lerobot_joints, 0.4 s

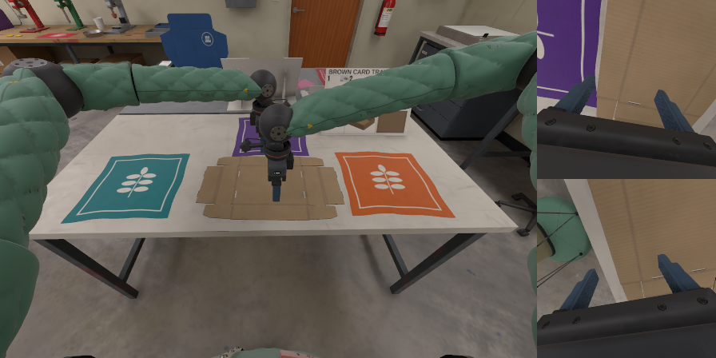R joints 105 32 -111 126 -87 73 1, 575 -23 124, 0 0 -100, 100 0 0, 90. L joints 95 27 -101 96 -87 81 -23, 800 17 124, 0 0 -100, -100 0 0, 90. Torso joints 646. Base. Head 0 45. Camera 146 0 587, 70 0 -71, 0 -100 0
{"right_j1.pos": 104.9, "right_j2.pos": 32.0, "right_j3.pos": -110.5, "right_j4.pos": 125.8, "right_j5.pos": -87.2, "right_j6.pos": 72.8, "right_j7.pos": 1.3, "right_grip.pos": 82, "left_j1.pos": 95.2, "left_j2.pos": 27.5, "left_j3.pos": -100.7, "left_j4.pos": 95.7, "left_j5.pos": -86.6, "left_j6.pos": 81.1, "left_j7.pos": -22.7, "left_grip.pos": 82, "t1.pos": 646.1, "forward.pos": 0.0, "left.pos": 0.0, "turn_left.pos": 0.0, "pan.pos": -0.1, "tilt.pos": 44.9}

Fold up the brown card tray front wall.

{"right_j1.pos": 104.1, "right_j2.pos": 31.7, "right_j3.pos": -110.9, "right_j4.pos": 125.5, "right_j5.pos": -88.1, "right_j6.pos": 72.5, "right_j7.pos": 1.5, "right_grip.pos": 76, "left_j1.pos": 94.8, "left_j2.pos": 27.3, "left_j3.pos": -100.8, "left_j4.pos": 95.3, "left_j5.pos": -86.9, "left_j6.pos": 80.9, "left_j7.pos": -22.4, "left_grip.pos": 77, "t1.pos": 646.0, "forward.pos": 0.1, "left.pos": -0.1, "turn_left.pos": 0.0, "pan.pos": -0.1, "tilt.pos": 44.8}
